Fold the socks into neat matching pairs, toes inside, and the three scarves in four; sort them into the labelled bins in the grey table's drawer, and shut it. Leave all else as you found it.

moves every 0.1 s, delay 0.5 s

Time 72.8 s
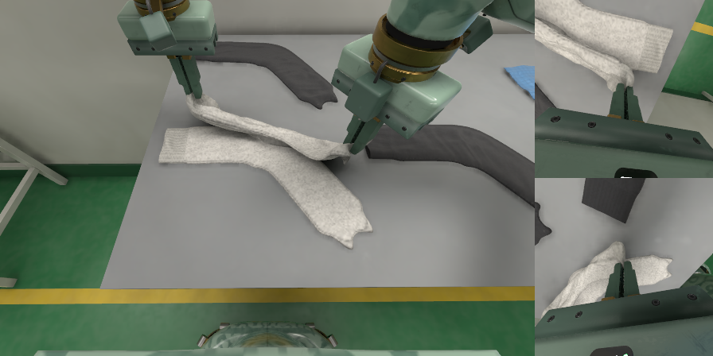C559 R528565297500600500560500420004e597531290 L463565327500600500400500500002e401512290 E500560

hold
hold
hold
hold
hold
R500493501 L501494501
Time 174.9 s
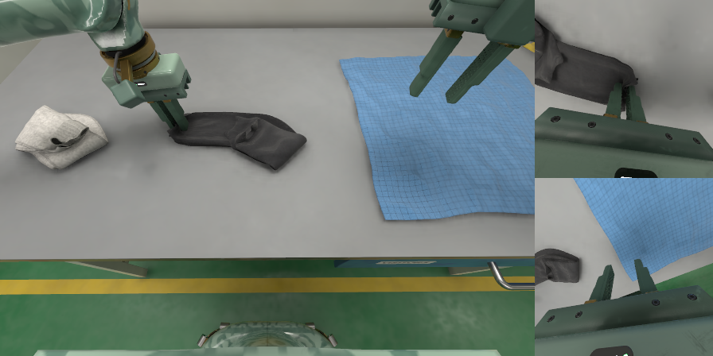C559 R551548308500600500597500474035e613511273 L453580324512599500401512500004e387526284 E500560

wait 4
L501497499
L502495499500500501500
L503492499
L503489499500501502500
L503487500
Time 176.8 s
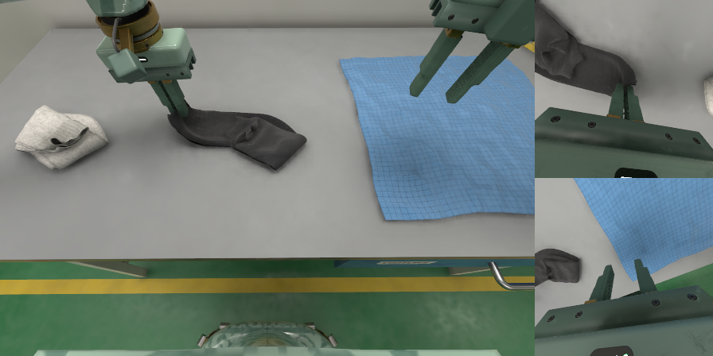C559 R551548308500600500597500474035e613511273 L457570323506600500400506500004e392517286 E500560

L506493499500501503500
L507491499500501504500
L507491499500502504500
L509490500500502504500
L510490499500502504500
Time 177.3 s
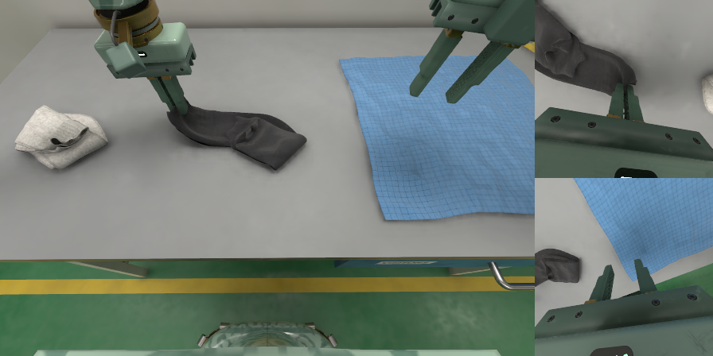C559 R551548308500600500597500474035e613511273 L457569323505600500400505501004e393517286 E500560

L511491499500503505500
L512493499500503505500
L513496499500503505500
L514498498500504505500
L516499497500505505500
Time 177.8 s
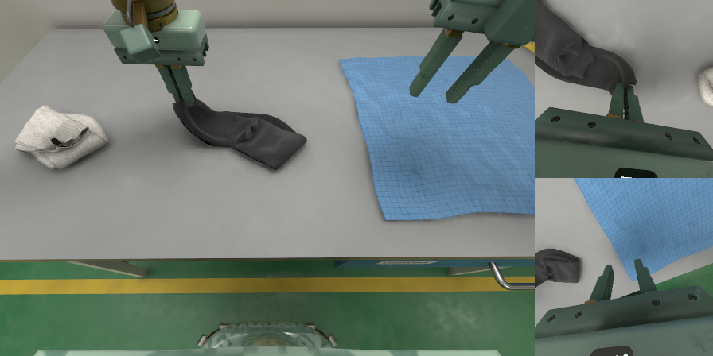C559 R551548308500600500597500474035e613511273 L462564323497600500400497504004e400511289 E500560

L517500497500505505500
L517500496500505505500
L517499495499505505500
L517499495499506504500
L517501496499506504500
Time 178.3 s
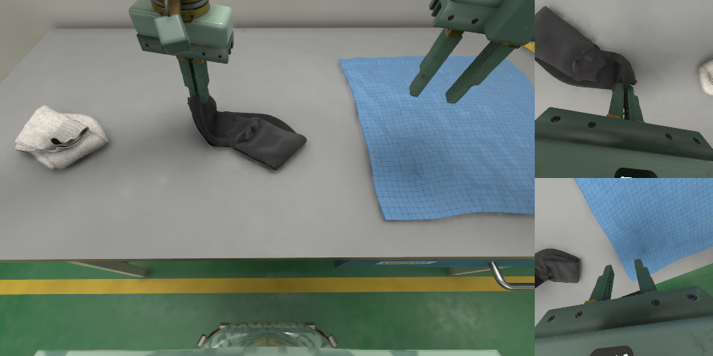C559 R551548308500600500597500474035e613511273 L470562323488599500401488512004e411506292 E500560

L516503495499505503500
L515505495499505503500
L514507495499505503500
L514509495499505502500
L513510495499505502500
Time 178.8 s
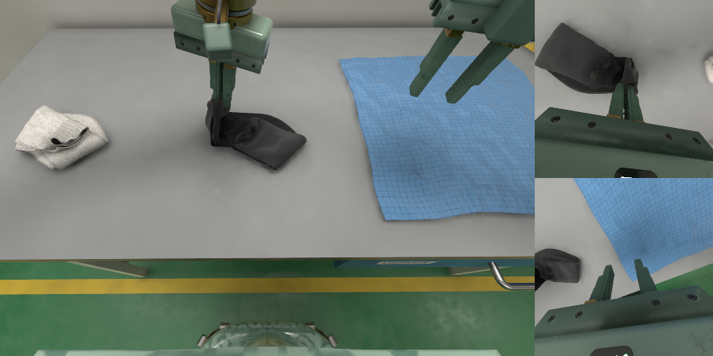C559 R551548308500600500597500474035e613511273 L479562321479598500405479522004e424504295 E500560

L512510495499504502500
L511509495500503501500e511508503
L509508496500503501500e509509503
L508508496
L508508496
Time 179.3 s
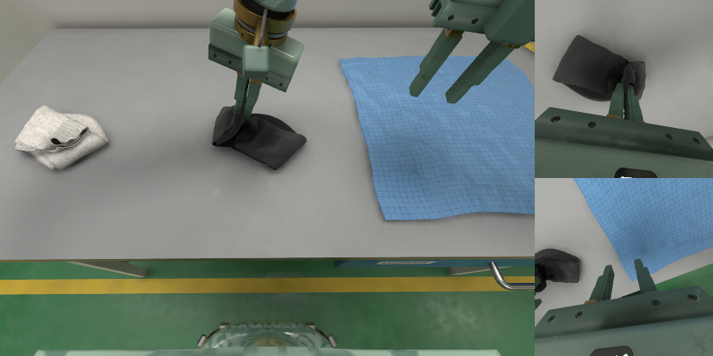C559 R551548308500600500597500474035e613511273 L487567318474596500408475531004e433506297 E500560

L507507497
L505506497
L503504498
hold
hold
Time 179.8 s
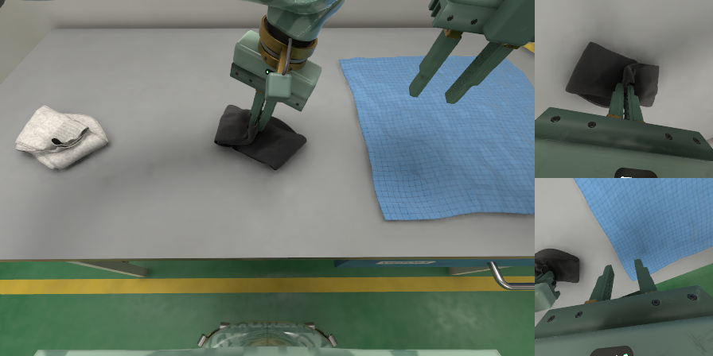C559 R551549308500600500597500474035e613511273 L492572316472596500410474535004e438510298 E500560

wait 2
L501499499
L503499498499501500500
L504499498499502500500
L504499497499503500500
L505499497499503500500
L505499497500503500500
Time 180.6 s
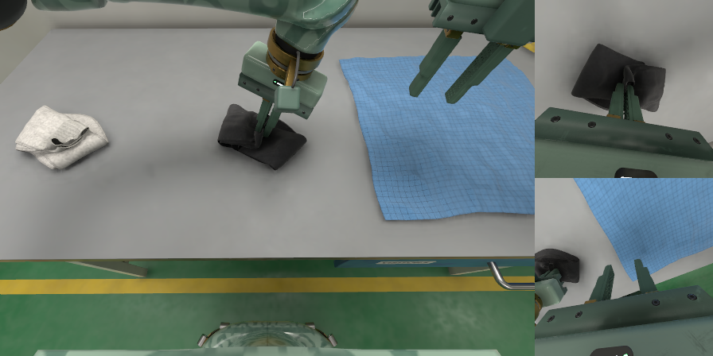C559 R551549308500600500597500474035e613511273 L494574316472596500410474535004e440511298 E500560

L504499497500502500500
L503499498499502499500
L502499499
L500499499500500500500
L500499499
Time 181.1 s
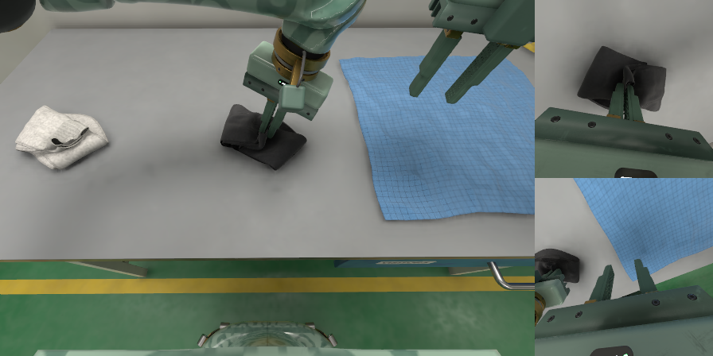C559 R551549308500600500597500474035e613511273 L496574315472596500411474539004e442511298 E500560

hold
L500500499500500500510
L502500499500500495509
L505500498500500490500
L506500498500500487503
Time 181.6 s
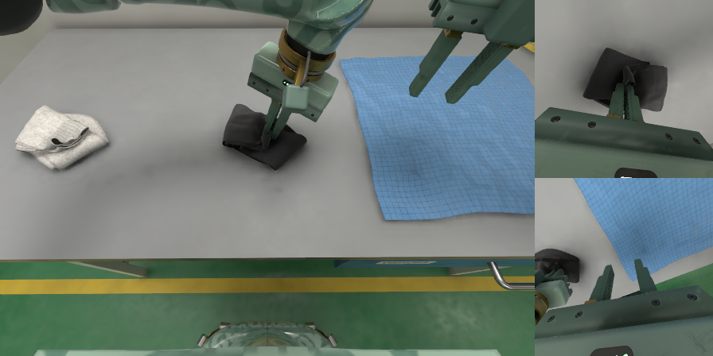C559 R551549308500600500597500474035e613511273 L497574314473596500412475541004e443511298 E500560

L506500498500500486509
L506499499500500486500
L506499498500500487500
L504500498500500491500
hold
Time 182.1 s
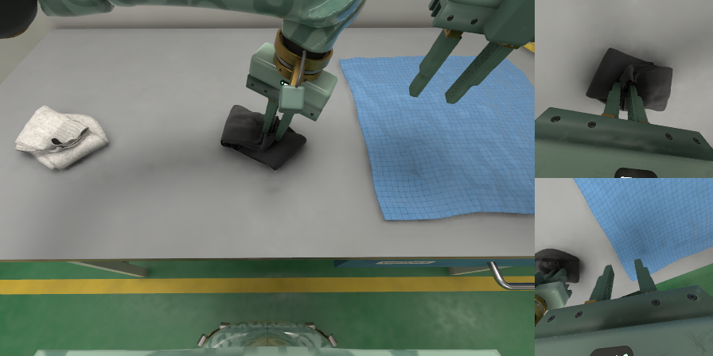C559 R551549308500600500597500474035e613511273 L499574314482598500410484541013e437514299 E500560

L501500500
L501500499
L502501498
L505501497
L507500496
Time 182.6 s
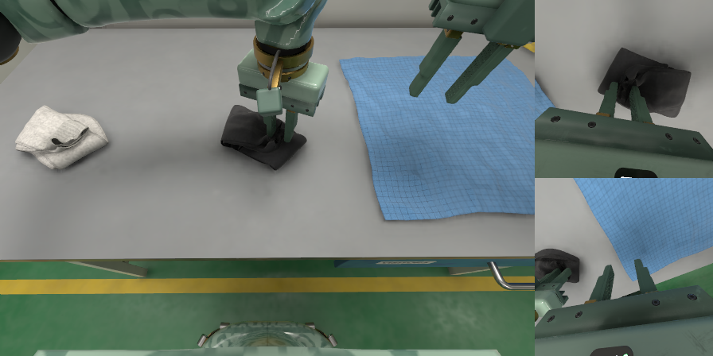C559 R551549308500600500597500474035e613511273 L502574313504600500409503541022e429520300 E500560

L507500496
L507500496
L507500496
L507500496
L507501496
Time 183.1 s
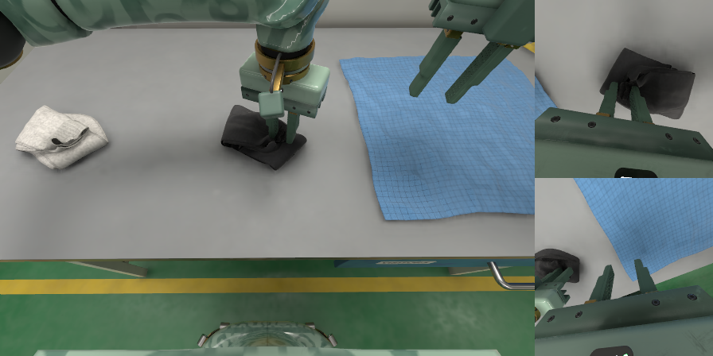C559 R551549308500600500597500474035e613511273 L503575312504600500409503541022e431520300 E500560

L507501496
L507500497
L505500498
L502500498
hold
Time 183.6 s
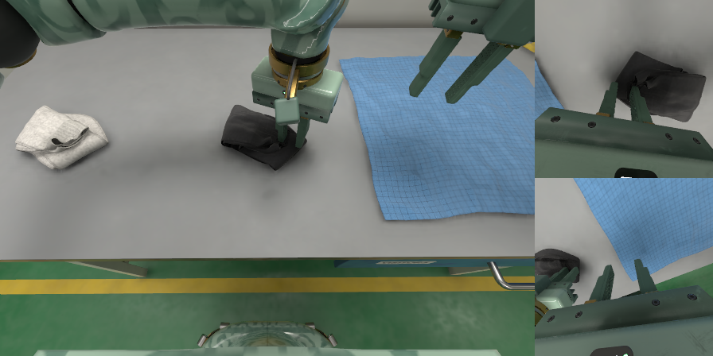C559 R551549308500600500597500474035e613511273 L507575311503600500409503541022e435520300 E500560

hold
L500498499
L500490499
L499481500
L499476499
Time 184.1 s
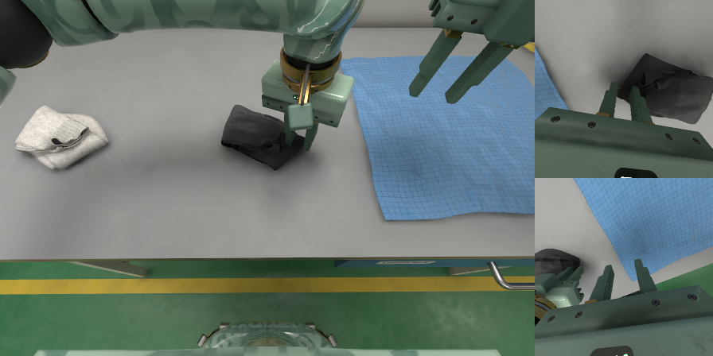C559 R551549308500600500597500474035e613511273 L510576309503600500409503541022e436520300 E500560

L500474499
L499476500500499500500
L497478500500497501505
L491479499500495501500
L485481498500494501500
L477482498500493501500
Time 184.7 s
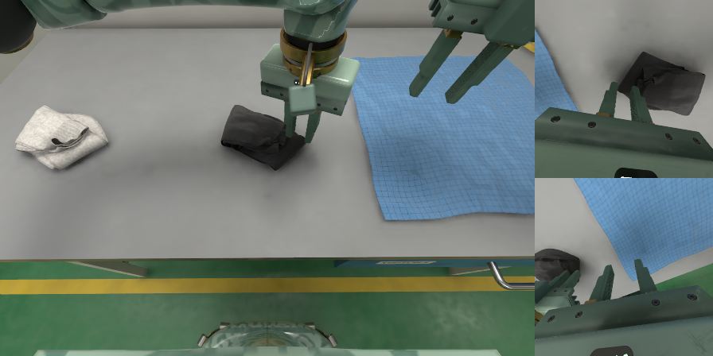C559 R551549308500600500597500474035e613511273 L510567309504600500409503541022e436513299 E500560

L472483499500493501505
L467486498500494501500
L464488498500494501500
L463491498500495501500e468496491
L463493497499495502504e470499491
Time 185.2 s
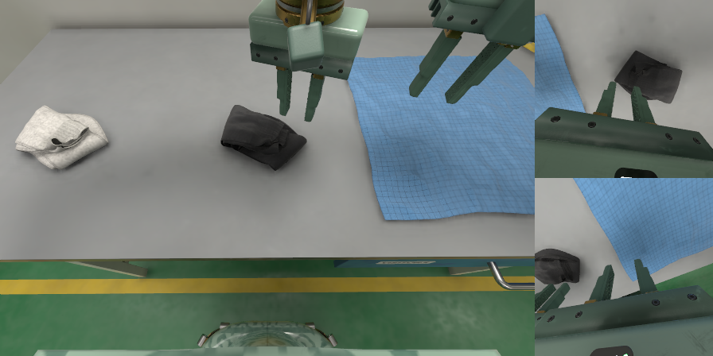C559 R551549308500600500597500474035e613511273 L505556309503600500406502533027e431504296 E500560

L466496498499495502500e473498490
L472498498500496501500
L484499499
hold
L500500499
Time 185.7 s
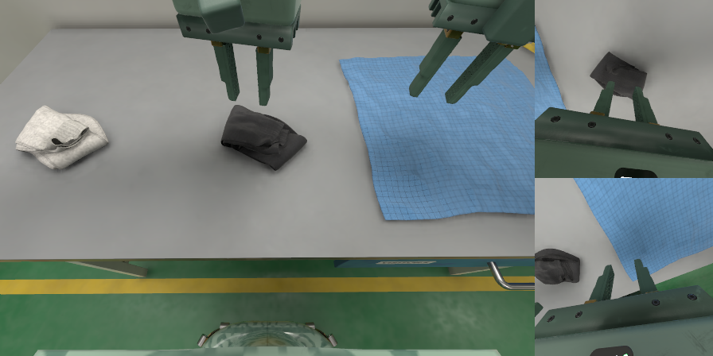C559 R551549308500600500597500474035e613511273 L486549308501600500402501522036e414500291 E500560

hold
L498499500
L490499501
L481500502500500499503
L475500503
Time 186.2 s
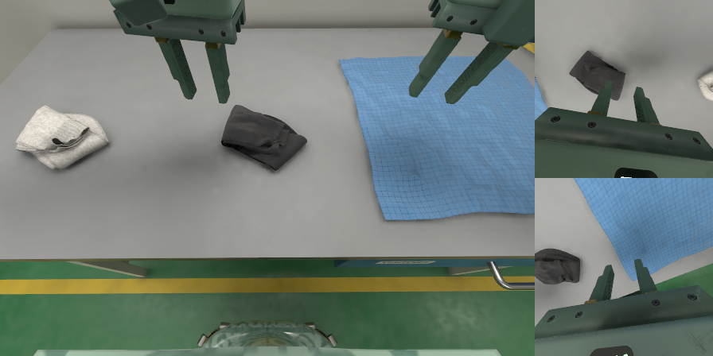C559 R551549308500600500597500474035e613511273 L476549308500600500402500518036e407500288 E500560

L472499504500499499500
L470500504
L467500505500500499505
L465500505500500499500
L463501505500499499500
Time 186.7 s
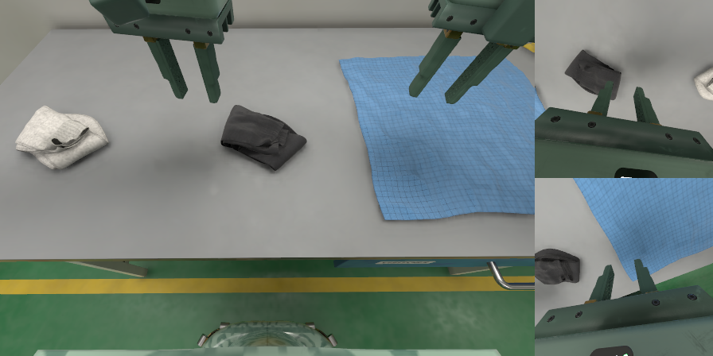C559 R551549308500600500597500474035e613511273 L470549309501600500402501518039e400502286 E500560

L462501505500499499500
L461501505500500499506
L461502505500500499500
L461502506500499499500
L461502506500499499500
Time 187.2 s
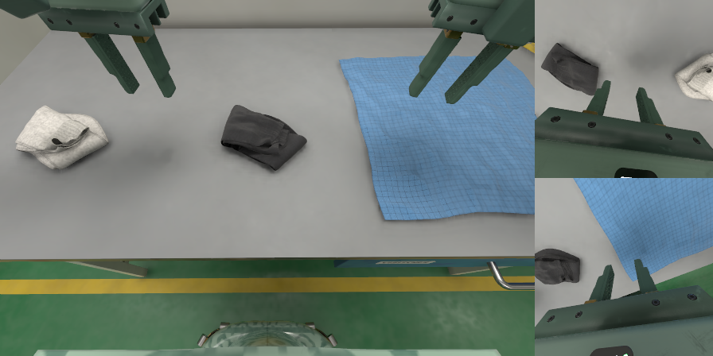C559 R551549308500600500597500474035e613511273 L452549312503600500401503517044e386506277 E500560

L461503505500499499506
L461503505500499499500
L462503505500500499500
L464504505500500499500
L465504505500499499504
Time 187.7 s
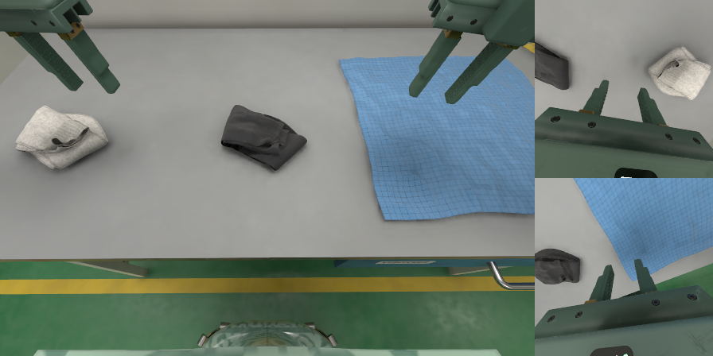C559 R551549308500600500597500474035e613511273 L431550315507600500401506516050e374513267 E500560

L467504505500499499500
L468506504
L471510504500500499500
L473513504
L476516503501500499500
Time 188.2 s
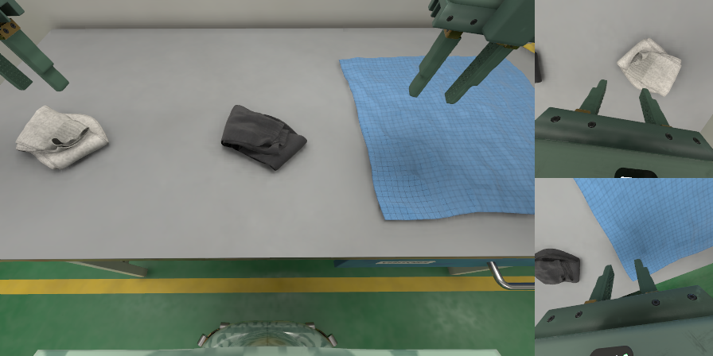C559 R551549308500600500597500474035e613511273 L410553318510600500402510515060e368519259 E500560

L478517503501500499500
L481515502500500499500
L485513502
L491507501
hold
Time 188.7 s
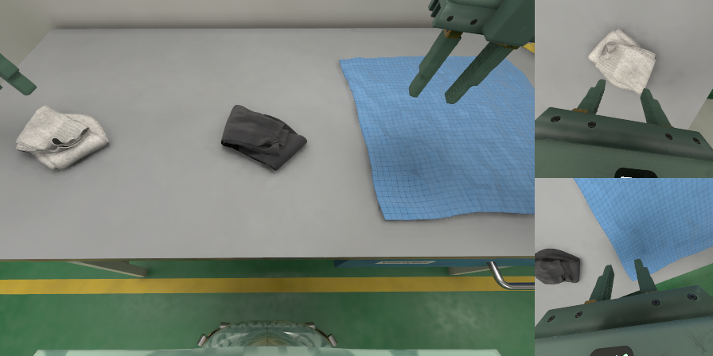C559 R551549308500600500597500474035e613511273 L393558321512599499402512514060e365523254 E500560

hold
hold
L502504499500500498500
L503508498499501496496
L503511496499501496500
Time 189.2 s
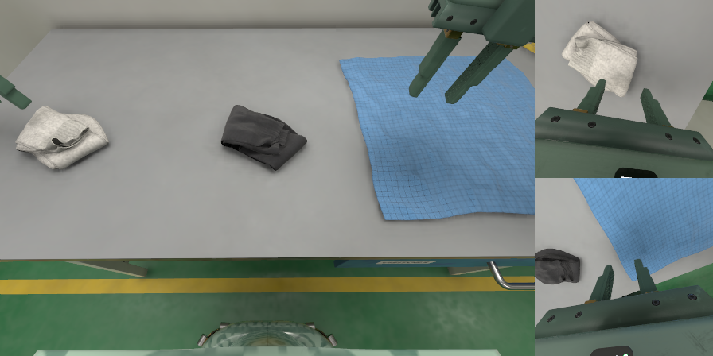C559 R551549308500600500597500474035e613511273 L385565322514599500402514514060e364526253 E500560

L504513496499501495500
L504514496499501495500
L504513497499501495496
L504512497499501495500
L503509497499501496500
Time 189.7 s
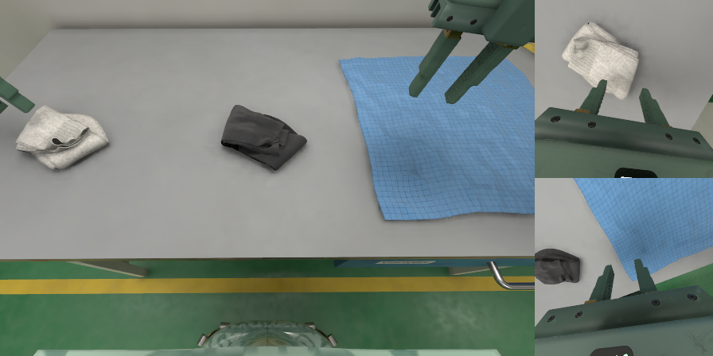C559 R551549308500600500597500474035e613511273 L386568321518598498403518515056e363527252 E500560

L501505498
hold
hold
hold
hold
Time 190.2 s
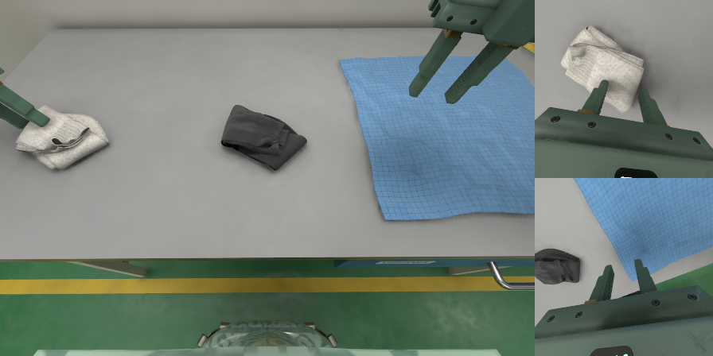C559 R551549308500600500597500474035e613511273 L388575320527596496405527517052e363530251 E500560

L500501499
L500502499
L500502500
L500502500
L500502499
L500501499
L501501499
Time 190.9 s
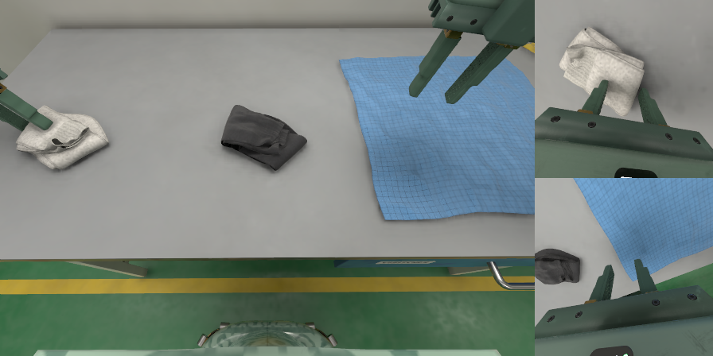C559 R551549308500600500597500474035e613511273 L388577319527596496405527517052e363530251 E500560

L501501500
L500501500
hold
L500501499
L501501499500500500495
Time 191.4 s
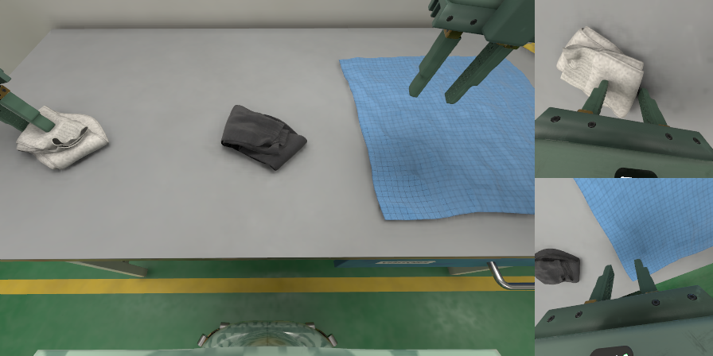C559 R551549308500600500597500474035e613511273 L388578320527596496405527517052e363531251 E500560

L502501499
L502501499500500500495
L503501499500500500492
L503501499500500500490
L503501499500500500496
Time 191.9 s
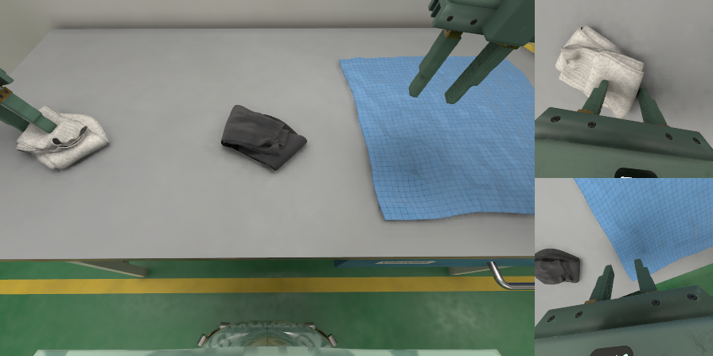C559 R551549308500600500597500474035e613511273 L389578320527596496405527517047e363531251 E500560

L502502499500500500497
L503502499
L504501499500500500490
L503501499500500500493
L503502499500501500497
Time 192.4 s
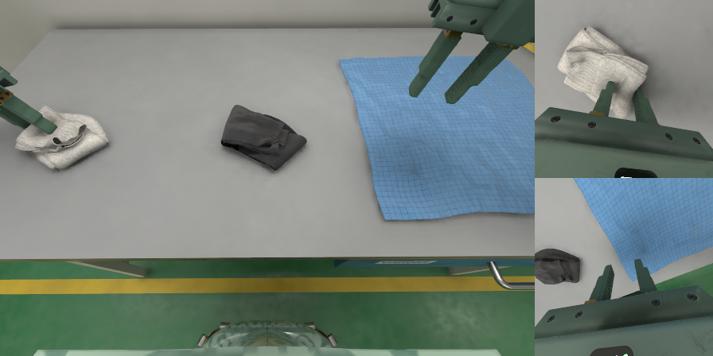C559 R551549308500600500597500474035e613511273 L390579319527596496405528516035e363531251 E500560

L503502499
L504502499500500501492
L504502499
L504503498500500500495
L504503498
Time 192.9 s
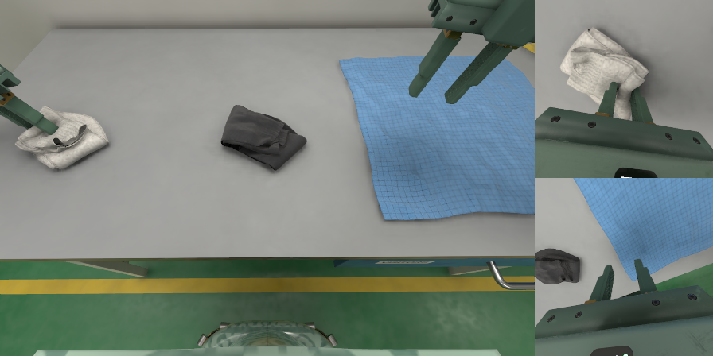C559 R551549308500600500597500474035e613511273 L391579319528596496406528517020e363531251 E500560

L504503499500500500494
L504502499500500500494
L504502499
hold
hold
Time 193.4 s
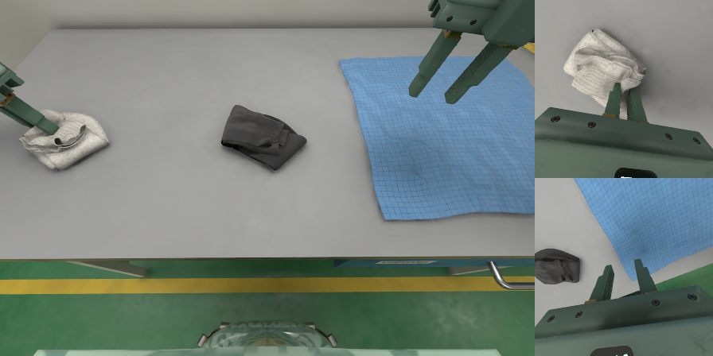C559 R551549308500600500597500474035e613511273 L393579319527596496405528517011e363531251 E500560

hold
hold
hold
L501502499
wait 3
L502497499
L504494499
L505492499
L505489499
L505487499
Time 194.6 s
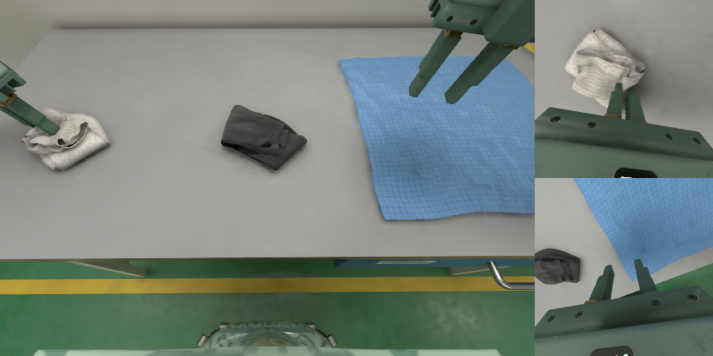C559 R551549308500600500597500474035e613511273 L394578319527596496405527517007e363531251 E500560

L505486499
L504486498
L504485498
L504486499
L505487499
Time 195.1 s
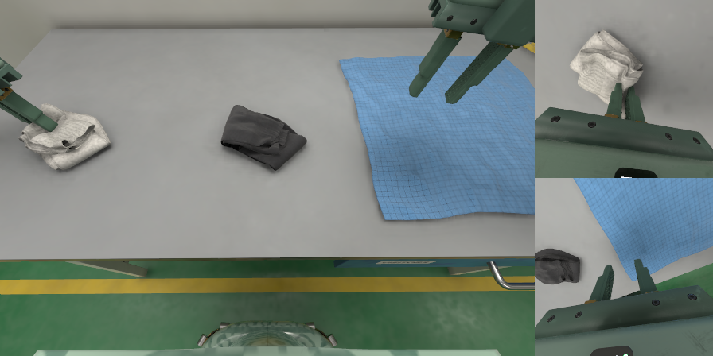C559 R551549308500600500597500474035e613511273 L396574318527596496405528517007e363530251 E500560

L504490499
L502492499
L501495499
hold
hold
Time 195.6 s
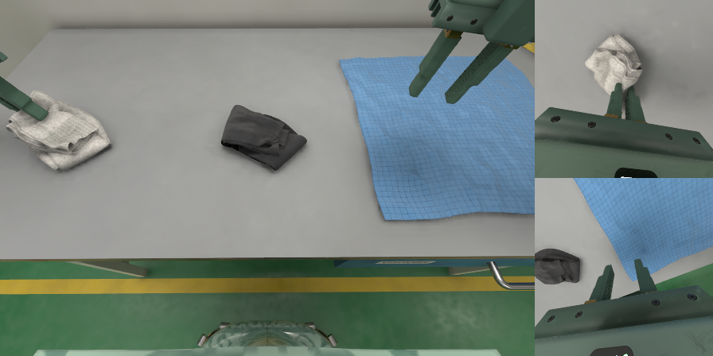C559 R551549308500600500597500474035e613511273 L398567318527596496405527517007e363528252 E500560

hold
L500499500
hold
hold
hold
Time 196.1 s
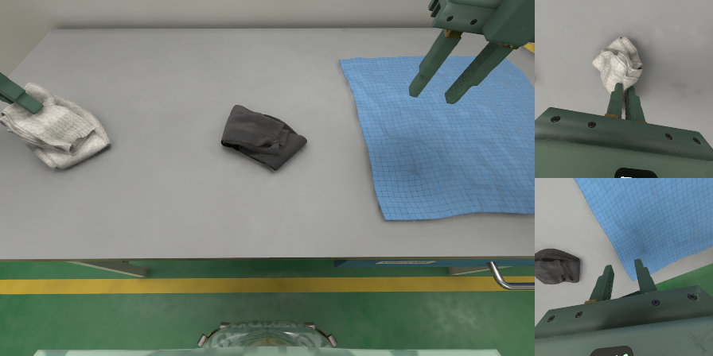C559 R551549308500600500597500474035e613511273 L399564318527596496405528517007e364527252 E500560

L503491499
L506482499
L508478500
L509477501
L510478502
L512479502
L514484503
L516488505
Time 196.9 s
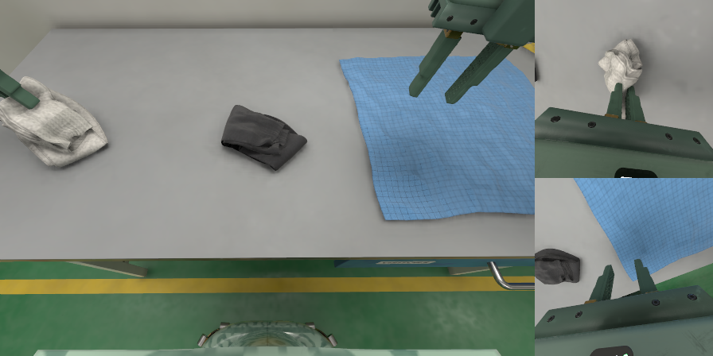C559 R551549308500600500597500474035e613511273 L401559318527596496405528517007e364525254 E500560

L519491510
L521492514
L523493519
L524493524
L526494527
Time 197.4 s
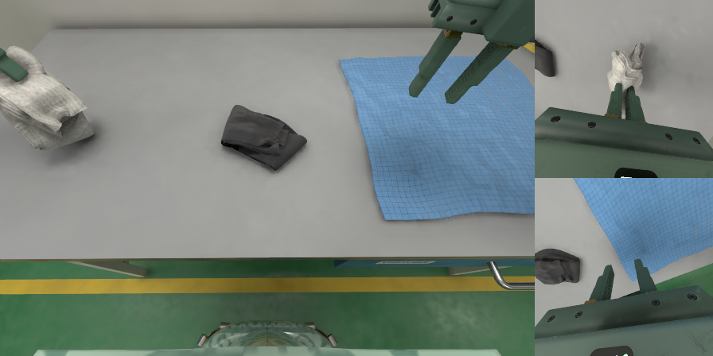C559 R551549308500600500597500474035e613511273 L407549320527596496405527517007e368520259 E500560

L529495528
L530496527500500500500
L530497526
L530498525502499499500
L531499523503498499500
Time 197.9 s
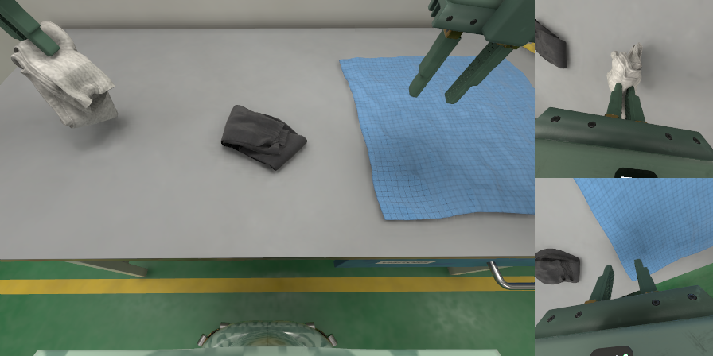C559 R551549308500600500597500474035e613511273 L420545330527596495405527517007e378515272 E500560

L532500522504498500500
L532500523504497500500
L533499523504497499500
L533499522504497499500
L533499520504497499500
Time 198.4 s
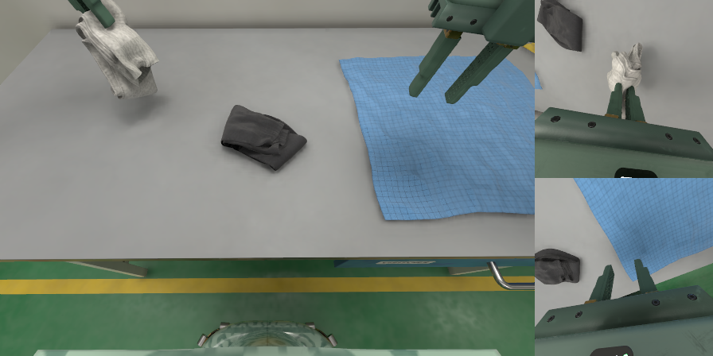C559 R551549308500600500597500474035e613511273 L436543345528596496405528516007e393513286 E500560

L534499517504497499500
L534499514504498500500
L533499511504498500500
L532500507504498499500
L531500504
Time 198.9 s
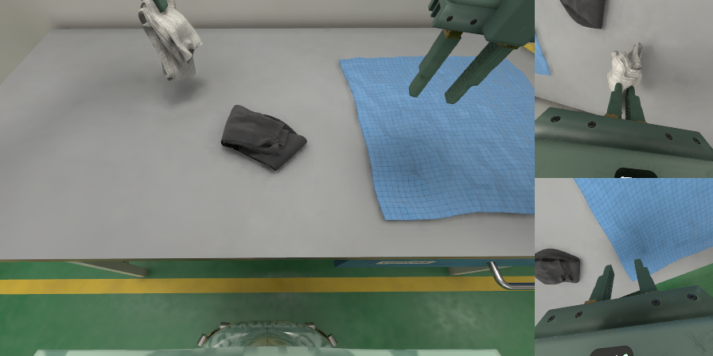C559 R551549308500600500597500474035e613511273 L454543357528596503405528513007e410513294 E500560

L531500502501499500500
L531501501
L530502500
L528502500
L527503500
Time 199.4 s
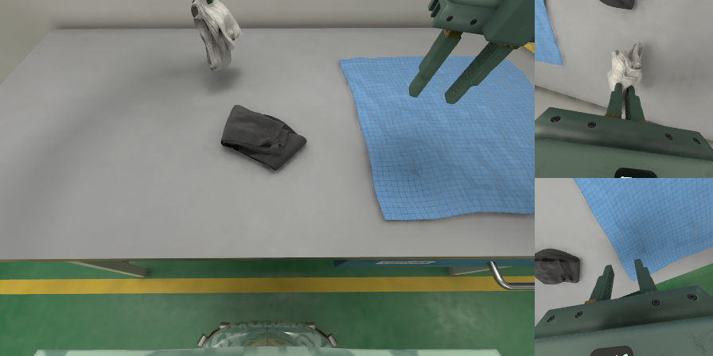C559 R551549308500600500597500474035e613511273 L473544364529595510405528511007e425512298 E500560

L526503500
L524503500
L522503500
L521503500
L518502500
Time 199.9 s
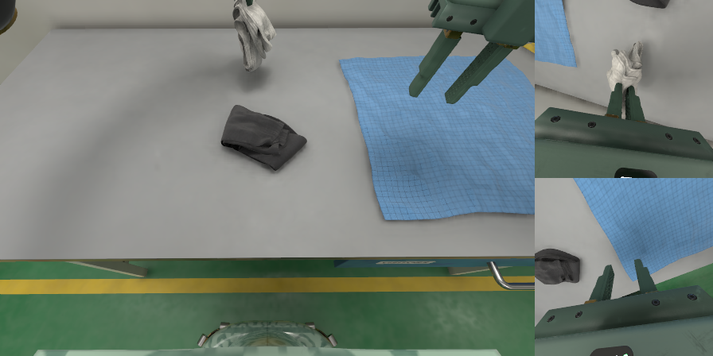C559 R551549308500600500597500474035e613511273 L489545365528595510404527510007e440513299 E500560

L510500499
L503499499
hold
hold
hold
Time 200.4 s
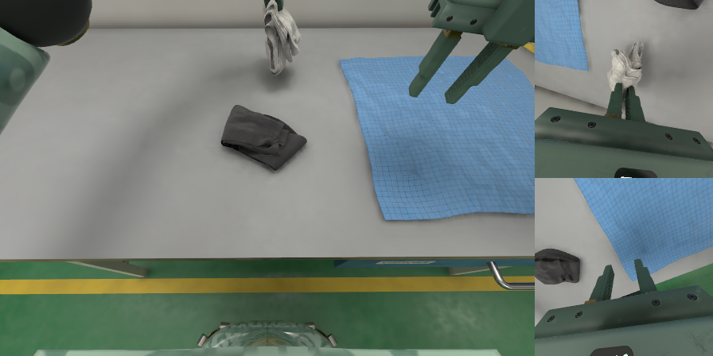C559 R551549308500600500597500474035e613511273 L502547365528595510404527511007e457513296 E500560

hold
hold
hold
hold
hold
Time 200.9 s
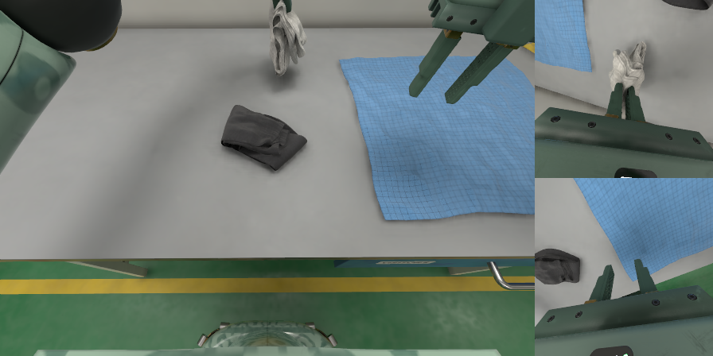C559 R551549308500600500597500474035e613511273 L504547365528595511404527511007e458513296 E500560

hold
hold
hold
hold
hold
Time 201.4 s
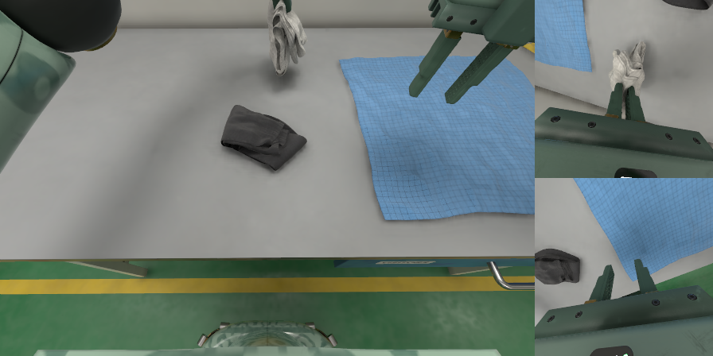C559 R551549308500600500597500474035e613511273 L504547365528595511404527511007e458513296 E500560

hold
hold
hold
hold
L500500499
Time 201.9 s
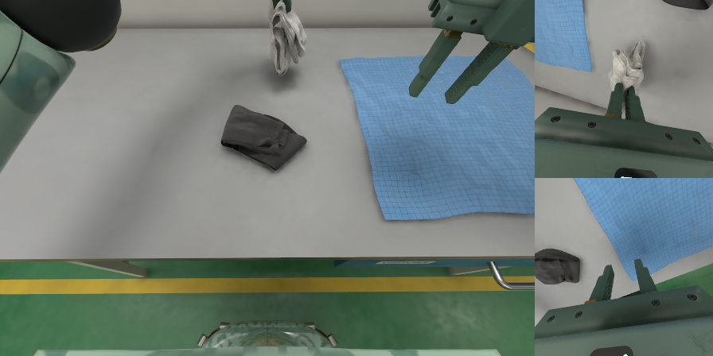C559 R551549308500600500597500474035e613511273 L504547365528595511404527511007e458513296 E500560

L503504499
L505508498
L506510497
L504511498
L501512499
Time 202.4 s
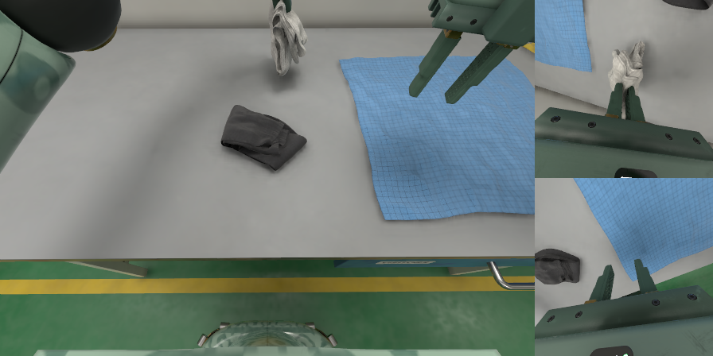C559 R551549308500600500597500474035e613511273 L504547365529595511404527511007e458513296 E500560

L498512499e486504503
L492511499e481502505
L487510500
L483511501
L480511501
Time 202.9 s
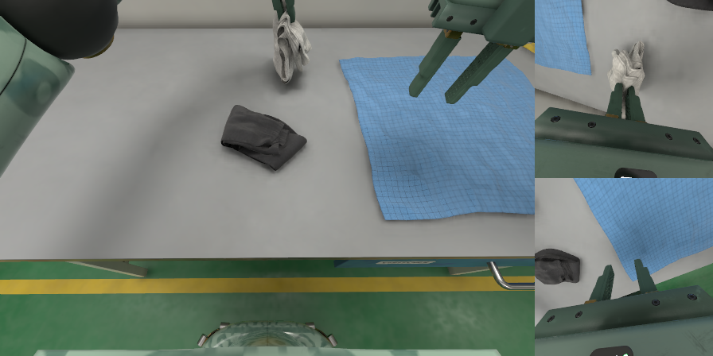C559 R551549308500600500597500474035e613511273 L506553364528595511404527511007e454517297 E500560

L481511501
L484512501
L486513501
L485514501
L485513501
